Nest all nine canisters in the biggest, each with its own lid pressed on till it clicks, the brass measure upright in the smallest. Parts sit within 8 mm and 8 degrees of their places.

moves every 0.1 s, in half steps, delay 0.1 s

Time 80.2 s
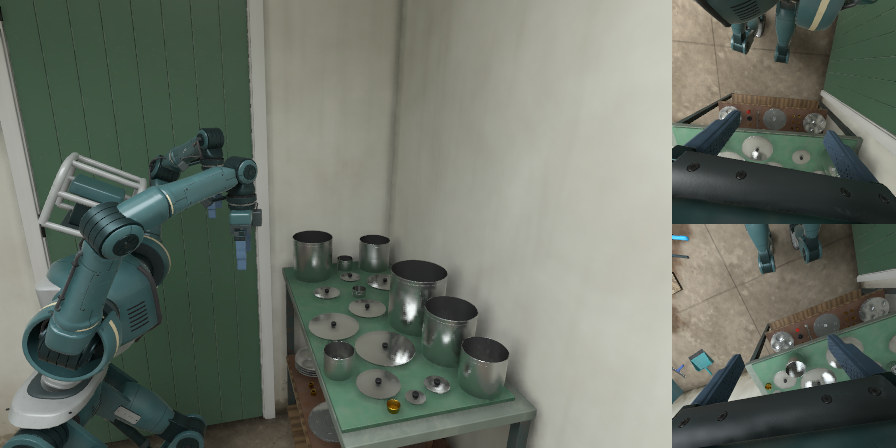C517 R448599488500600500489500599110e401563433 L414589555499600501489499599110e360565597

hold
R500494500 L500494500
R500482500e500482500 L500480500e500482500
R500464500e500464500 L500464500e500464500
R500450500e500452500 L500452500e500452500
R500446500e500454503 L500446500e500452497
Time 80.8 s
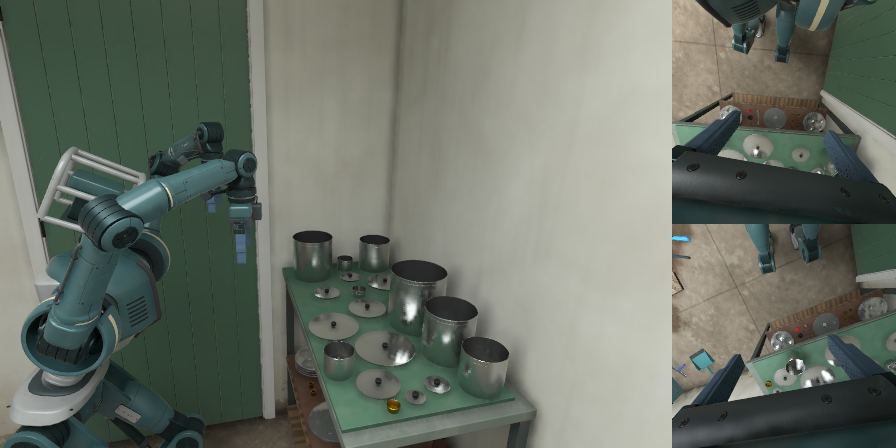C517 R448592488500600500489500599110e401557433 L414582555499600501489499599110e361559597

R500452500e500456503 L500450500e500454497
R500458500e500458500 L500458500e500458500
R500468500e499458496 L500470500e499460506
R500484500e501472494 L500486500e499476506
hold
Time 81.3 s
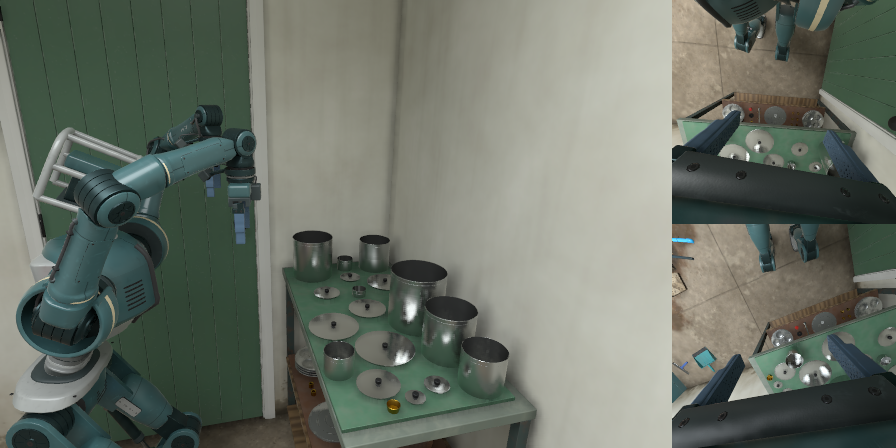C517 R448583488500600500489500599110e401547433 L414573555499600501489499599110e361548597

L500500500
hold
hold
hold
B503497500
B509493500
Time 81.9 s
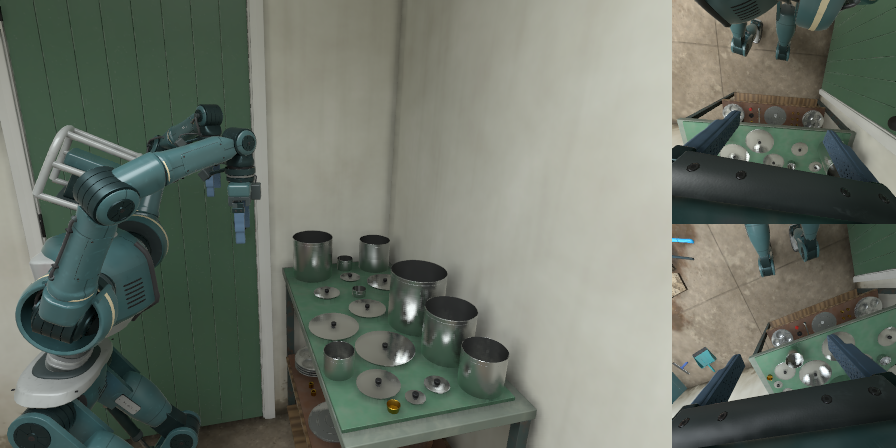C517 R448583488500600500489500599110e401547432 L414573555499600501489499599110e361548597

B516487499
B522482499
B528477499
B533473499
B537469498
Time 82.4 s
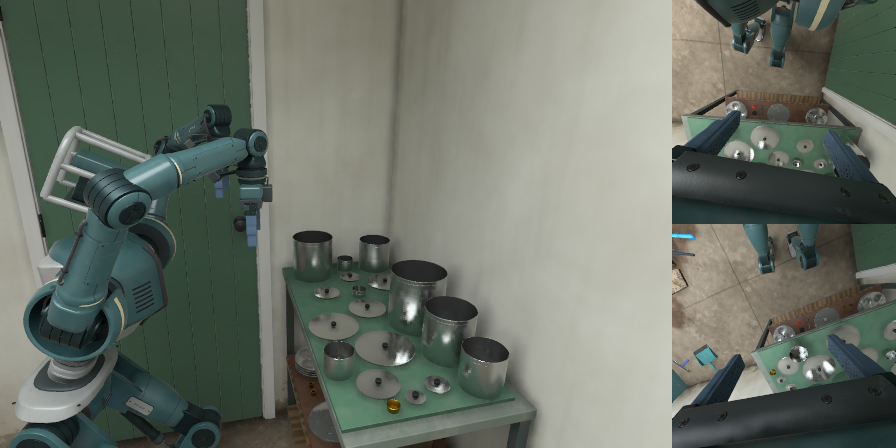C517 R459583481500600499489501599110e414547424 L425573547500600500489499599110e374548589

B541466498
B544464498
B546462498
B546462498
B546462498
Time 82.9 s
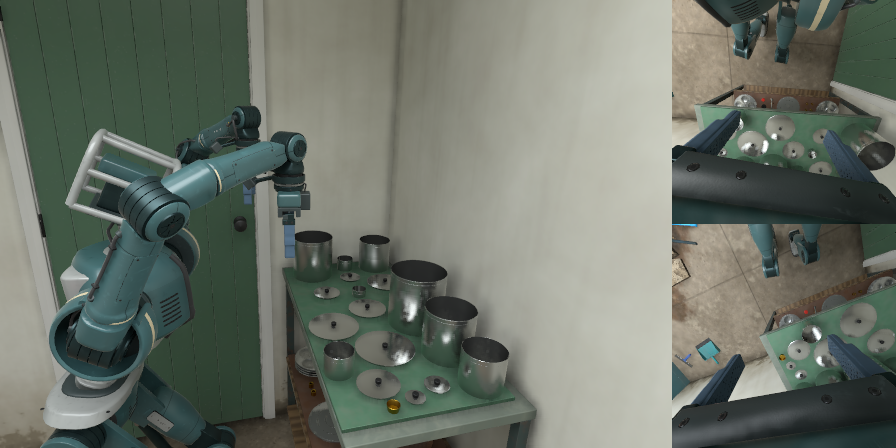C517 R486583462500600500490500599110e438547407 L453573529499600501490499599110e400548572

B546462498
B545463498
B541466498
B537469498
B533473499
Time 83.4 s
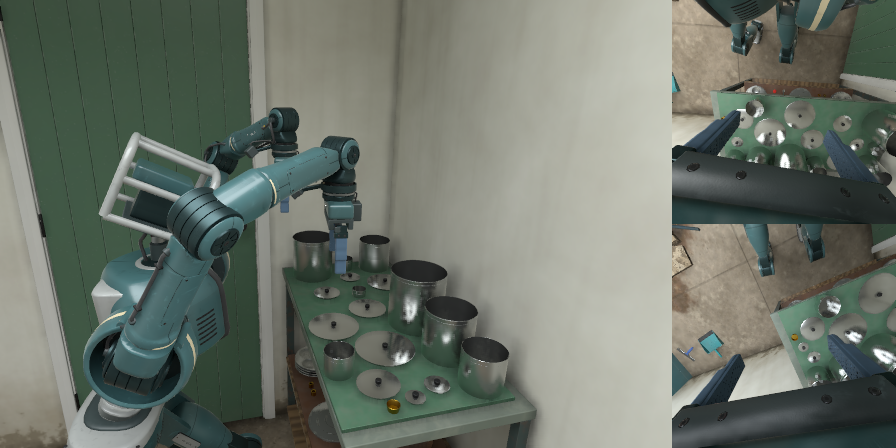C517 R510583445500600500490500600110e462547390 L477573512499600501490499600110e424548556

B529477499
B523482499
B517486499
B510491500
hold
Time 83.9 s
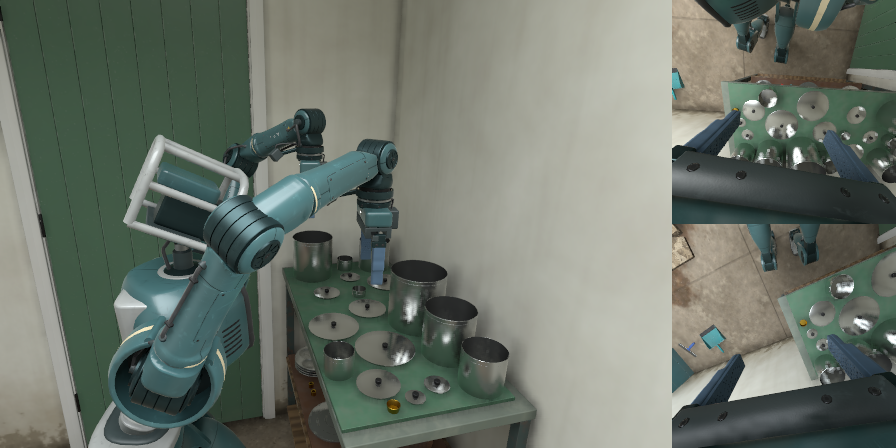C517 R522583437500600500491500600110e474547382 L489573504499600501491499600110e437548548

hold
hold
hold
hold
hold
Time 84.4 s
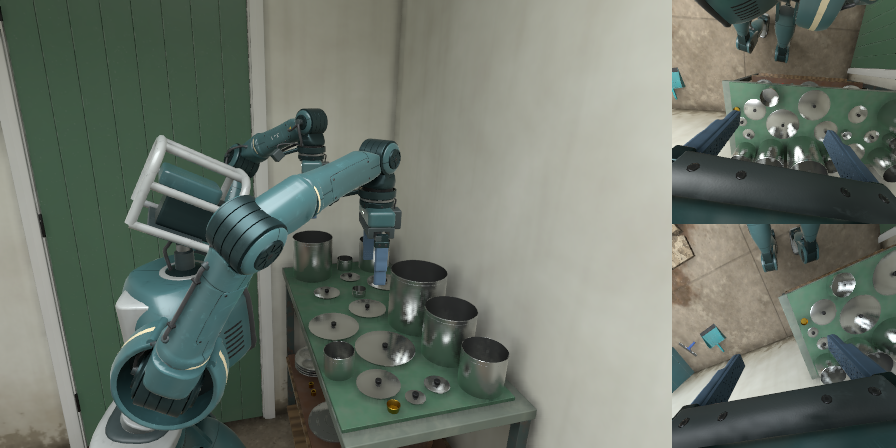C517 R522583437500600500490500600110e474547382 L489573504499600501491499600110e436548548

L499500506500496500500
L497500517499490498500
L494500532496480495500
L491502549494470495500e462516530
L487506564491462494500e453522537
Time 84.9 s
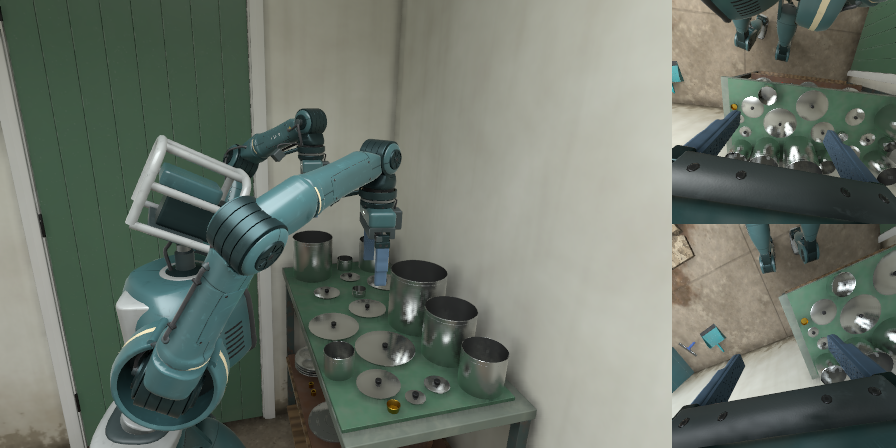C517 R522583437500600500490500600110e474547382 L488573510502600498478502597110e432550552

L484512573487454492500e446532544
L479520580484448495500e441544551
L475530585479444495500e438556555
L477542584476442498500e441568558
L477556576471442501500e445580560
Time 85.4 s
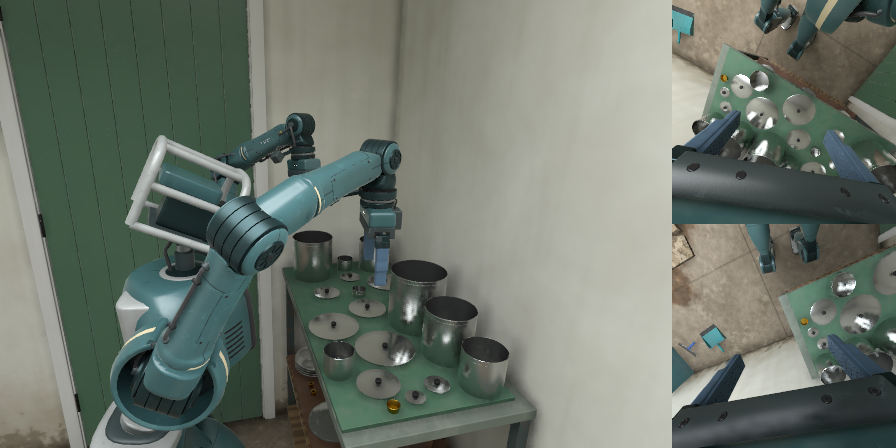C517 R522583437500600500490500600110e474547382 L483579530510598485437518575110e417563565

L478568565468444506500e455592560
L484578549467450509500e470600557
L494584529465456513500e485604551
L502586506465462516500e503608545
L508586484467470519500
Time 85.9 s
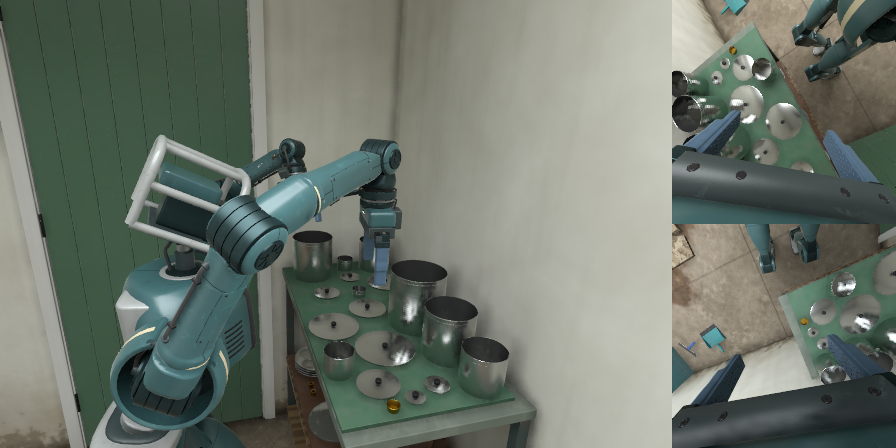C517 R522583437500600500491500600110e474547382 L480600541513591460410528533110e411590580

L513580463471478521500e535600531
L514574445475484523500e549588523
L515564432479490523500e562578517
L513552426485496521500e569570509
Re500498497 L506542424490500520500e571554503
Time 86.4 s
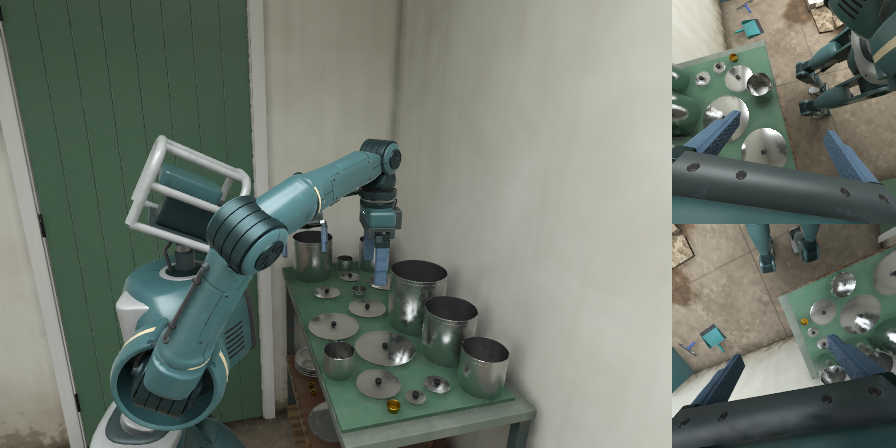C517 R522583437500600500490500600110e474547382 L483618526502583444402514517110e424612585

L503534426496502518500e573540499
L499526431499504516500e568528495
L496522441499504513500e559522492
L495516452501504509500e541512495
L494512465502504506500e531506495
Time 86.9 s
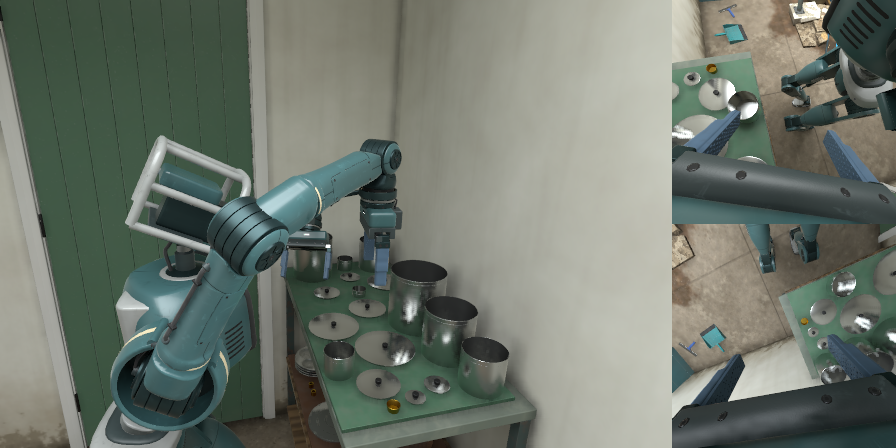C517 R522583437500600500491500600110e474547382 L483624510491581442402502519110e441620584

L495506476e519502496
L497504490e508500497
L500500497500500500500
hold
hold
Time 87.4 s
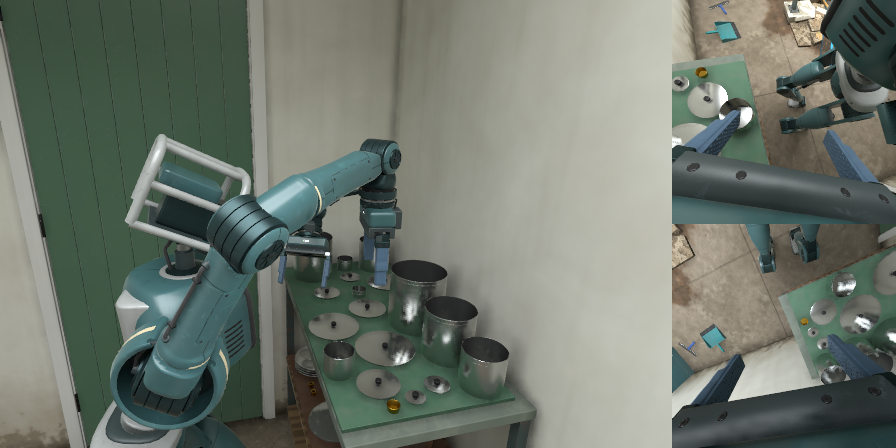C517 R522583437500600500491500600110e474546382 L482626506488582444402500521110e443620583

hold
L512510489504498499460
L530522476509496499460
L549538459514494499460
L562548450519490499460
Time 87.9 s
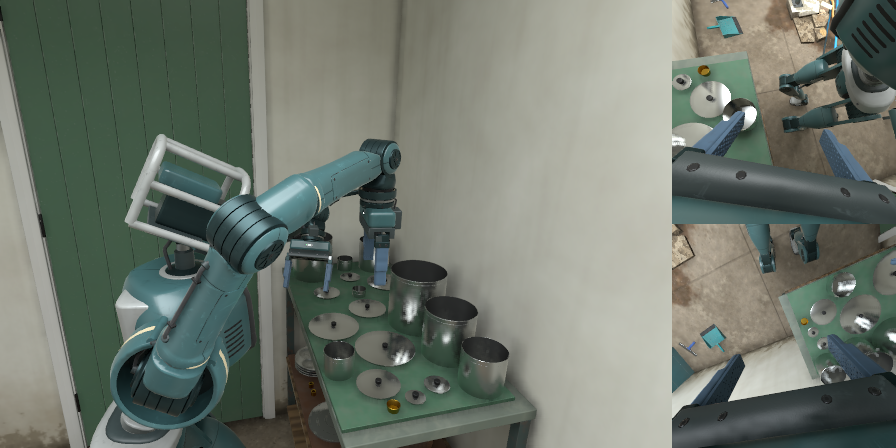C517 R522583437500600500491501600110e474546382 L489631500490586449402499517086e453623580

L569554442522490496460
L570554439522488496460
L571554438522488496460
L572556440522488496460
L572556440523490498462
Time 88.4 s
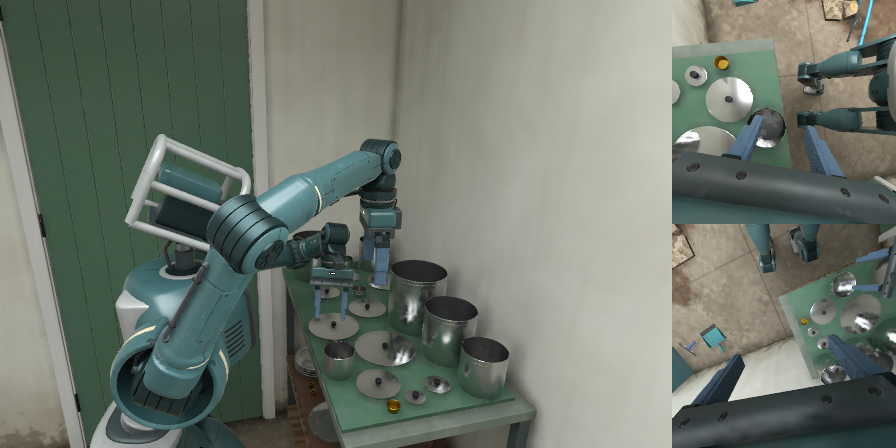C517 R522583437500600499491501600110e474546382 L505644486497594465400500509046e477628565

L571556441522490499500
L572556440522488499500
L572554443522488499500
L572556443523488498500
L570554444522490499500
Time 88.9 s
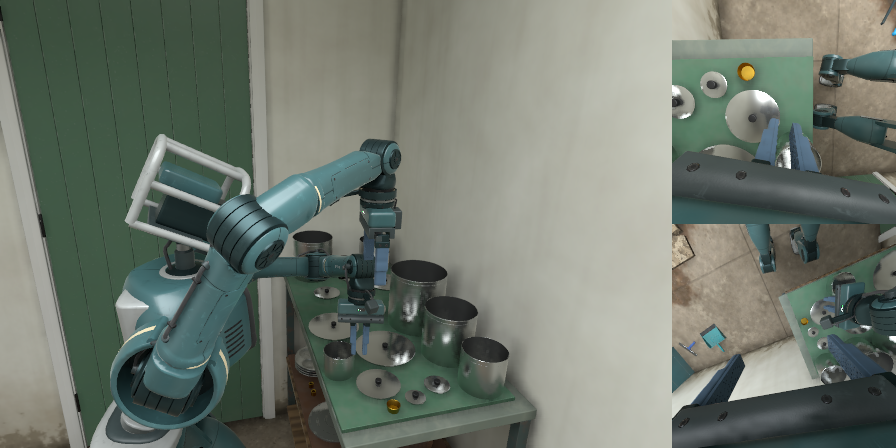C517 R522583437500600499491501600110e474546382 L523658470499599484400499499017e493628543

L569554445520490500500
L565550450519490499500
L551538461514492499500
L534526472510494500500
L519514486
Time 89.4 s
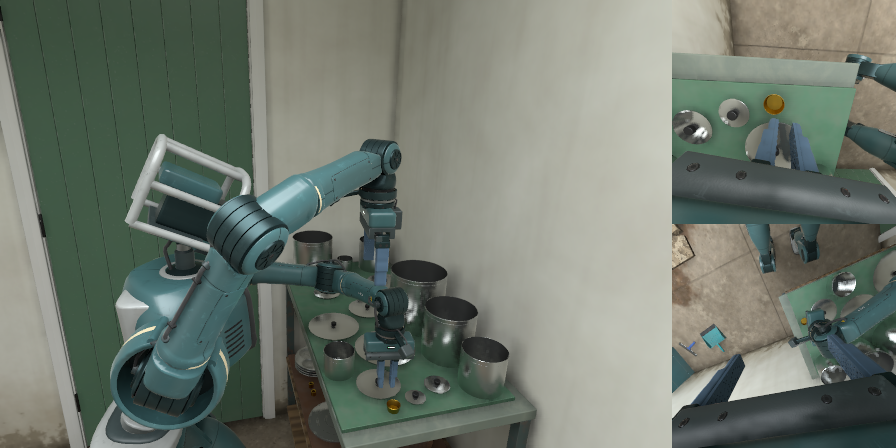C517 R522583437500600500491501600110e474546382 L537670458499600500400499491017e501627524

hold
hold
hold
L500486500
L500476500
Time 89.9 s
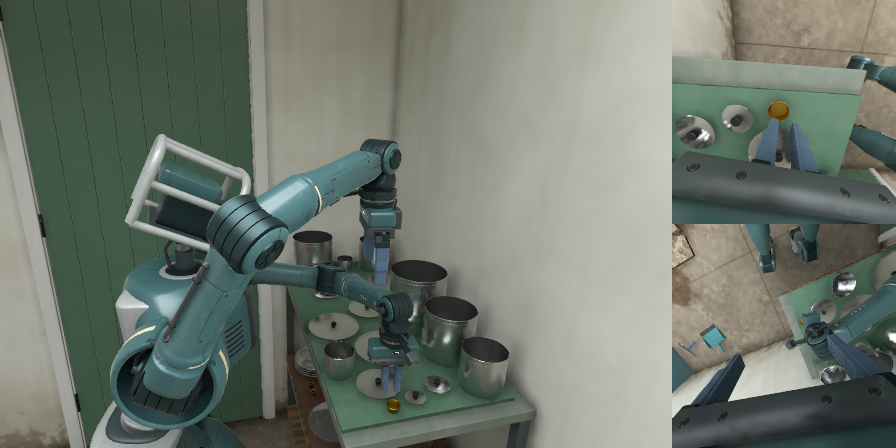C517 R522583437500600500490500600110e474546382 L538669458500600500400500491017e501627522

L499486498
L498512497
L498542497
L498558497502500499500
L499556498
